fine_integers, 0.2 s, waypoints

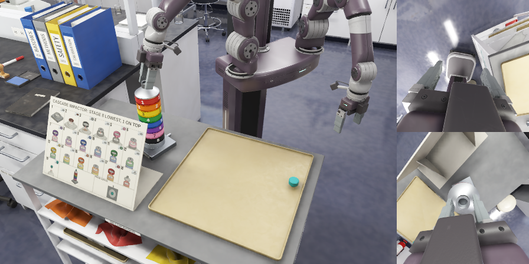R 56 -601 299, -1 -32 -95, -100 1 0, 46. L 449 35 107, 0 0 -100, 0 -100 0, 94. Base. Camera 1050 -918 877, -70 36 -62, 49 87 -4
5590,-60103,29938,20300,-20561,3305,4594,44899,3469,10673,-31399,3,28,9400,0,0,0

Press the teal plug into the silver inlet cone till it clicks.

5590,-60103,31938,20347,-20510,3285,4594,44949,3476,10724,-31409,2,17,9400,7,-26,12
